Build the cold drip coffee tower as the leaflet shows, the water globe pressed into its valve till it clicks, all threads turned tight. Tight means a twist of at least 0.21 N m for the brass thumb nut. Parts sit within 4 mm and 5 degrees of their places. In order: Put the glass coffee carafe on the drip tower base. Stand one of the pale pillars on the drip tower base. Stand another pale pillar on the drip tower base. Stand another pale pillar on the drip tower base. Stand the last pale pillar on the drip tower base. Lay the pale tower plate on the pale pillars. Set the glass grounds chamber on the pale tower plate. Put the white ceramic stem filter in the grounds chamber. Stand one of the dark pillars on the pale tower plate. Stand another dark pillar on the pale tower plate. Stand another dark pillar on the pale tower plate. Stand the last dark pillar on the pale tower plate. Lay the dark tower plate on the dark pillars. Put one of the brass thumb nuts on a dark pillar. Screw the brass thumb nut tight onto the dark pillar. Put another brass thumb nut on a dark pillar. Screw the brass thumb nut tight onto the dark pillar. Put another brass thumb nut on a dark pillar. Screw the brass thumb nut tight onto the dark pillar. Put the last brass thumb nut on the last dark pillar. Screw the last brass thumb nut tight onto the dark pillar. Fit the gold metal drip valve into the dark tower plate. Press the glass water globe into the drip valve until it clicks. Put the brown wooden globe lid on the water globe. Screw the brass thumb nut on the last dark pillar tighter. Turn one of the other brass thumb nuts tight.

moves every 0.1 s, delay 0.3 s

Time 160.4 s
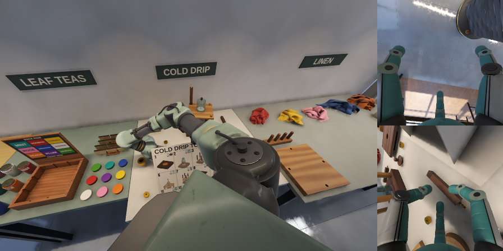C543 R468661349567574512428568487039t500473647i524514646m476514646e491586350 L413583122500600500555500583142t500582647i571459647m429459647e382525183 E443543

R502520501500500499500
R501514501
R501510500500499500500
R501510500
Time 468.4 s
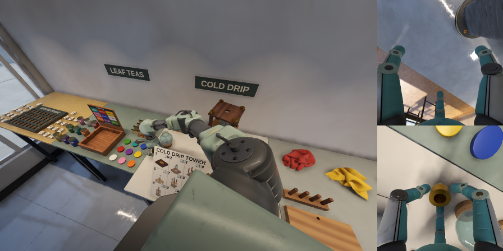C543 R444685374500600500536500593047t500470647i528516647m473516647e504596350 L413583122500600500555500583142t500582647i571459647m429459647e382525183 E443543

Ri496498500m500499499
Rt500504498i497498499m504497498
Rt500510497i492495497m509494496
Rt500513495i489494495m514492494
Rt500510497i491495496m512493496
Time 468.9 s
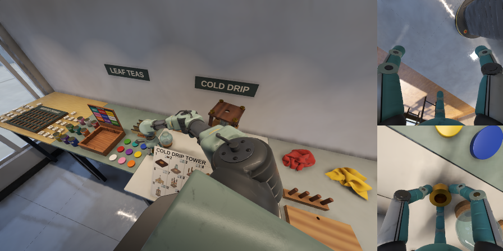C543 R444685374500600500536500593040t500473647i525514647m476514647e504596350 L413583122500600500555500583142t500582647i571459647m429459647e382525183 E443543

hold
Rt500508497
hold
hold
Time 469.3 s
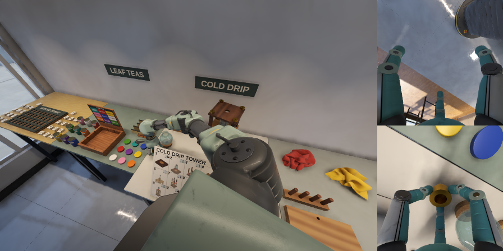C543 R444685374500600500536500593037t500475647i523514646m477514647e504596350 L413583122500600500555500583142t500582647i571459647m429459647e382525183 E443543

R501495499
R501491499
R501484499
R503477500
R512461502
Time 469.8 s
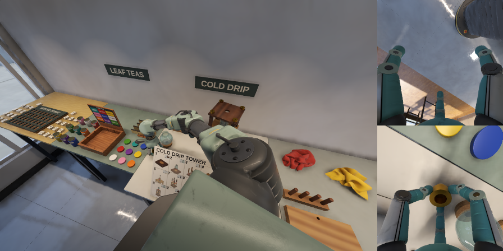C543 R444685374500600500536500593037t500475647i523513646m477514647e504596350 L413583122500600500555500583142t500582647i571459647m429459647e382525183 E443543

R522446504t500509497i490495496m512491495
R532435506t500511496i488494495m514491494
R539432507t500512496i487493495m515490493
R543433508
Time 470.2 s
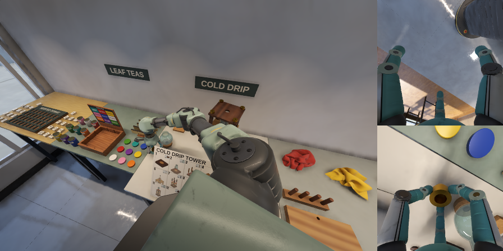C543 R445679374500600500536500593037t500475647i523513646m477514647e507592353 L413583122500600500555500583142t500582647i571459647m429459647e383525183 E443543

R545434508
R547436508
R549438508
R551439509
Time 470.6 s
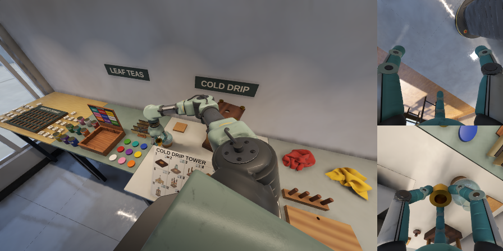C543 R456658377499600501536500593036t500475647i523514646m477514647e522580360 L413583121500600500555500583142t500582647i571459647m429459647e382525183 E443543

R552440510
R554442510499498499500
R555443510499497499500
R557445510499496500500
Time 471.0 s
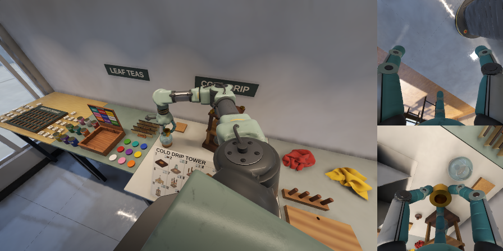C543 R471638380499600501536500593036t500475647i523513646m477514647e539569362 L413583122500600500555500583142t500582647i571459647m429459647e382525183 E443543

R558447510500495500500
R560450511500494500500
R561452511500493500500
R564455512500493499500
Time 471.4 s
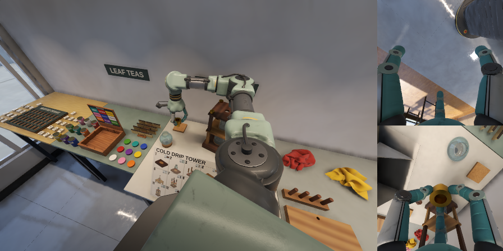C543 R488620383499600500534500594036t500475647i523513646m477514647e555560359 L412583122500600500555500583142t500582647i571459647m429459647e382525183 E443543

R566457512500492499500
R568463512500492499500
R570468513500491500500
R572476513500491500500
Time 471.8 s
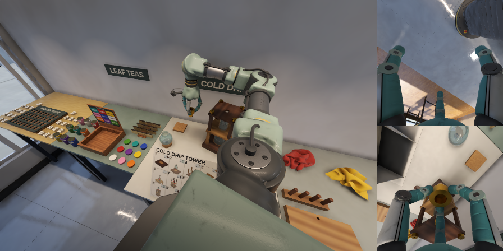C543 R508605387499600500527500596036t500475647i523514646m477514647e570555353 L412583122500600500555500583142t500582647i571459647m429459647e382525184 E443543

R574485514500491500500e530501479
R574499513500491500500e529505478
R571513513500492499500e526509479
R561523510501493499500e522509482
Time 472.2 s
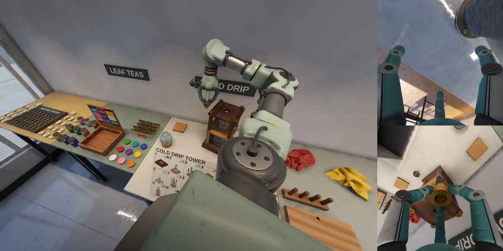C543 R530594392499600500518500598036t500475647i523514646m477514647e581553346 L412583122500600500555500583142t500582647i571459647m429459647e382525184 E443543

R547526507501495499500e515510486 Le500501501
R529519504
R514510501
hold
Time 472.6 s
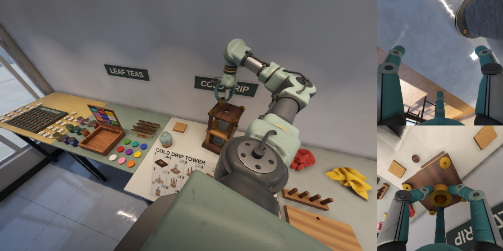C543 R552597397499600500508500600036t500475647i523514646m477514647e590555339 L412583122500600500555500583142t500582647i571459647m429459647e381526184 E443543

hold
hold
hold
R500501498
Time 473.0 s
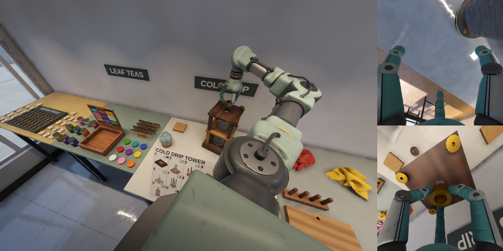C543 R560602398500600500506500600036t500475647i523514646m477514647e592557336 L412583122500600500555500583142t500582647i571459647m429459647e381526184 E443543

R500505497
R499506497
R499504497
hold
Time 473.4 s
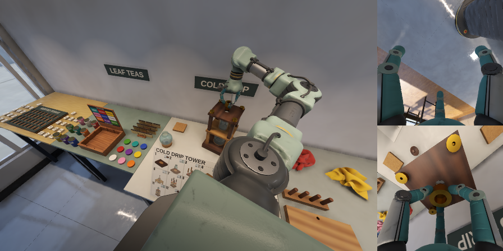C543 R560603398500600500506500600036t500475647i523514646m477514647e593557336 L412583122500600500555500583142t500582647i571459647m429459647e381526184 E443543

hold
hold
R501499499
R500500499
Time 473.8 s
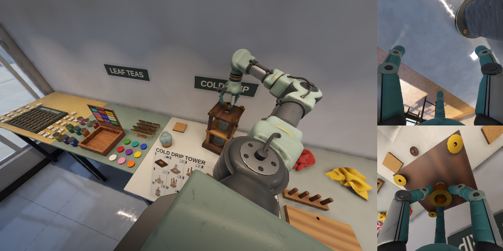C543 R559605397500600500506500600036t500475647i523514646m477514647e593557336 L412583122500600500555500583142t500582647i571459647m429459647e381526184 E443543

R500502499
R500503498
R500505498
R500507498
R500509498
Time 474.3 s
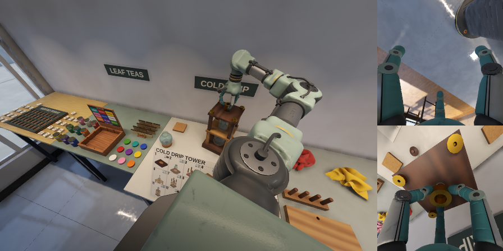C543 R559605398500600500506500600036t500475647i523514646m477514647e593557336 L412583122500600500555500583142t500582647i571459647m429459647e381526184 E443543

R501509498
R501509499
R501508499
R500506499i488494495m515489492
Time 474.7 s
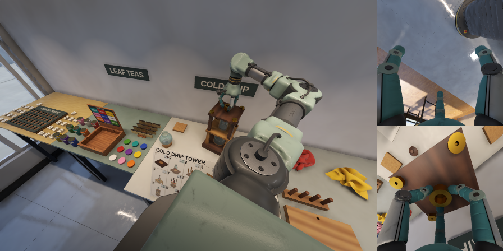C543 R559608397500600500506500600036t500475647i523514646m477514647e593558336 L412583122500600500555500583142t500582647i571459647m429459647e381526184 E443543

R500504498
R500502498
hold
hold
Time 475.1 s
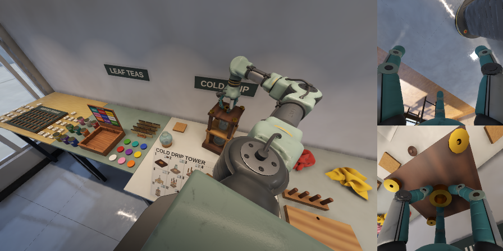C543 R559612398500600500506500600036t500475647i523514646m477514647e593558335 L412583122500600500555500583142t500582647i571459647m429459647e381526184 E443543

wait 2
Rt500506498i494497498m508495497
Rt500501500i500500501m501500500
Rt500498500i501501500m499501500
Rt500497500i502501500m498501500
Rt500496500i503502500m497501500
Rt500490500i507504500m493504500
Rt500487500i508505500m490505500
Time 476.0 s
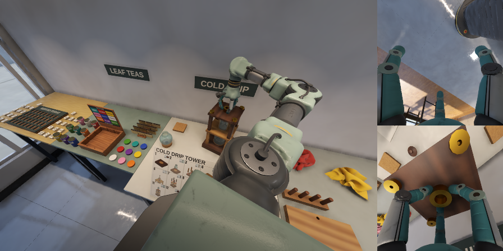C543 R559612398500600500506500600039t500474647i524514647m475515647e593558336 L412583122500600500555500583142t500582647i571459647m429459647e382526184 E443543

Rt500487500i509505500m490506500
Rt500490500i508504500m492504500
Rm494503500
R501497499t500502500i497498500m502499500
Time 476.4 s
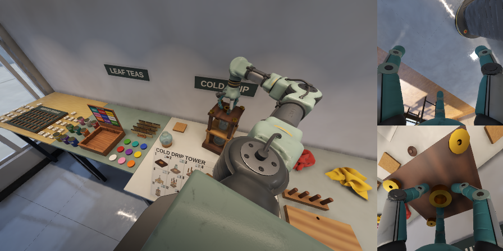C543 R559612398500600500506500600055t500464647i530518646m469518646e593558336 L412583122500600500555500583142t500582647i571459647m429459647e381526184 E443543

R501493499t500510498i489494498m510494498
R501486499t500514497i484491496m516491496
R500477498t500512497i486492496m514492496e498498502
R488470497t500506499i493496498m508496498e494495507
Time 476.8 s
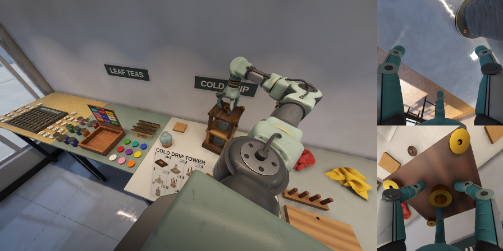C543 R560612398500600501506499600064t500459647i534519646m465520646e593558336 L412583122500600500555500583142t500582647i571459647m429459647e381526184 E443543

R466466495t500497501i503502501m498501501e485494515
R443469494t500489502i513507503m488507503
R428477494t500488503i515509504m486508504
R422489495t500491502i511506502m489506502
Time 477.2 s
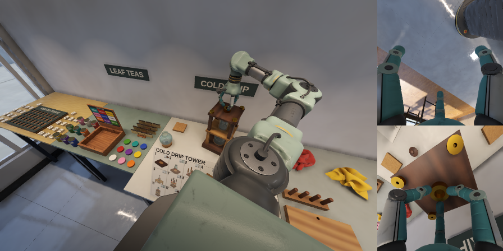C543 R558605397500600501506499600034t500472644i520512643m479512643e593557336 L412583122500600500555500583142t500582647i571459647m429459647e381526184 E443543

R420501496
R421511497500505500500
R423520498500514500500
R425527499500525500500
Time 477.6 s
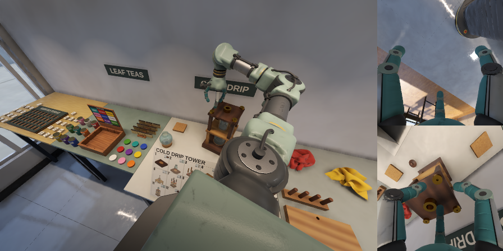C543 R536599396500600501506499600063t500460647i534520647m466520647e584555344 L412583122500600500555500583142t500582647i571459647m429459647e381526184 E443543

R427533499500534501500
R429538499500540501500
R432542500501543501500
R435546501501541501500e443513516
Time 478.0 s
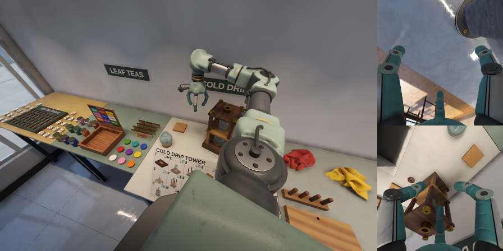C543 R510606396501600500523500597066t500459647i535520647m464520646e569555354 L412583122500600500555500583142t500582647i571459647m429459647e382526184 E443543

R438551501501537500500e440514513
R442554501501528500500
R446558501501517500500
R450561501
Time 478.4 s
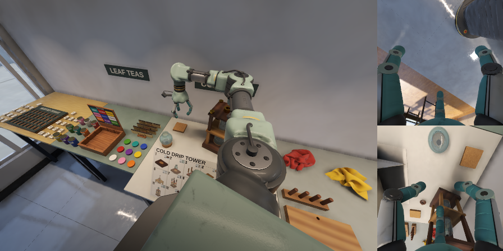C543 R488620397500600500564500577066t500459647i535520647m464520646e551558360 L412583122500600500555500583142t500582647i571459647m429459647e382526184 E443543

R455565501
R462564501
R472558500
R482543500
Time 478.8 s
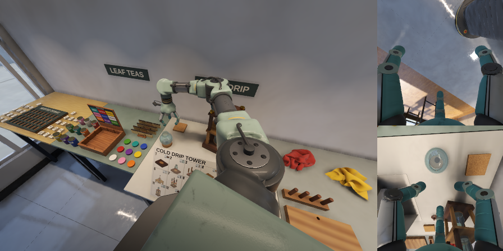C543 R470639398501600500578499563066t500459647i535520647m464520646e532565363 L413583122500600500555500583142t500582647i571459647m429459647e382525183 E443543

R492524499
hold
R500502499500500501500
hold
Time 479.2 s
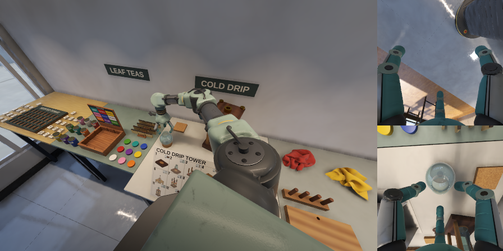C543 R461657398501600500578499563066t500459647i535520647m464520646e517575360 L413583122500600500555500583142t500582647i571459647m429459647e382525183 E443543

hold
hold
R501508499
R501517500
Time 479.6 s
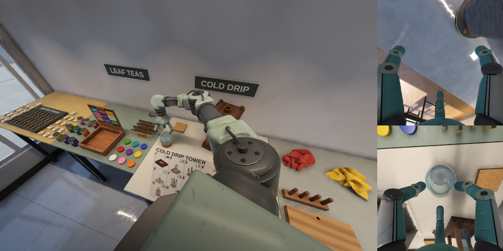C543 R461659398500600500578500563066t500459647i535520647m464520646e516577360 L413583122500600500555500583142t500582647i571459647m429459647e382525183 E443543

R501521499
R501518499
R501513499
R501508499
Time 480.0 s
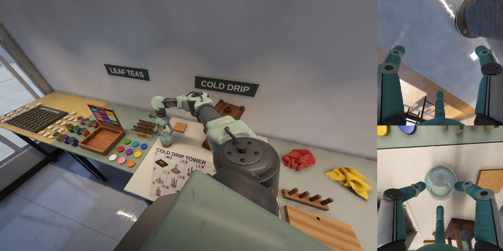C543 R461662398500600500578500563066t500459647i535520647m464520646e515579359 L413583122500600500555500583142t500582647i571459647m429459647e382525183 E443543

R501505499
hold
hold
R501498499
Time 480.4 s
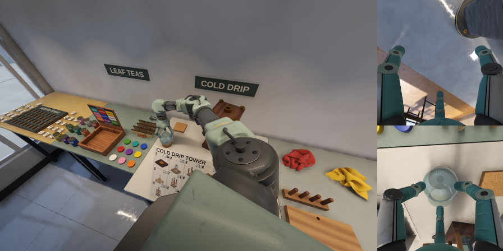C543 R461667398500600500578500563066t500459647i535520647m464520646e513582358 L413583122500600500555500583142t500582647i571459647m429459647e382525183 E443543

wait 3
Rt500505500i496498500m503498500
Rm504498500
Rt500505500i496498500m504498500
Rt500506500i496498500m504498500
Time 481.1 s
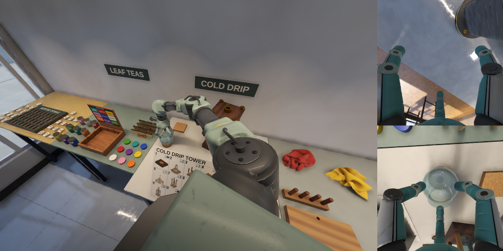C543 R461668398500600500578500563066t500459647i535520647m464520646e513582358 L413583122500600500555500583142t500582647i571459647m429459647e382525183 E443543

Rt500506500i496498500m504498500
Rt500506500i496498500m504498500
Rt500506500i496498500m504498500
Rt500506500i496497500m504498500
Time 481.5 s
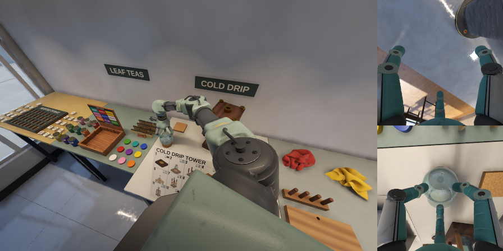C543 R461668399500600500578500563054t500466647i531518647m469518646e513582358 L413583122500600500555500583142t500582647i571459647m429459647e382525183 E443543

Rt500501500i496497500m504498500
Rt500505498i494496498m506496498
Rt500513494i484491493m516490493
Rt500522490i475486487m525485487
Rt500522490i473485486m526485486
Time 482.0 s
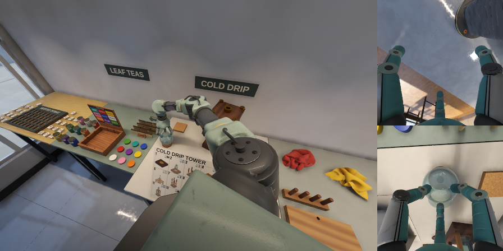C543 R461668399500600500578500563046t500472647i527516647m472517647e513582358 L413583122500600500555500583142t500582647i571459647m429459647e382525183 E443543

hold
hold
R501493499
R501487499
R501478499
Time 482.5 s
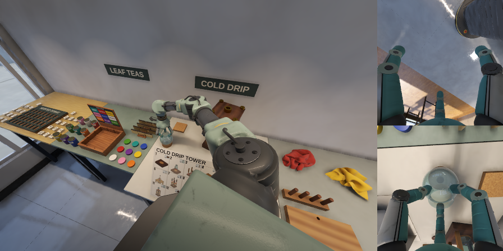C543 R461668398500600500578500563042t500473646i526515646m474516646e513582358 L413583122500600500555500583142t500582647i571459647m429459647e382525183 E443543

R501469499
R504453500
R506437502
R509427503
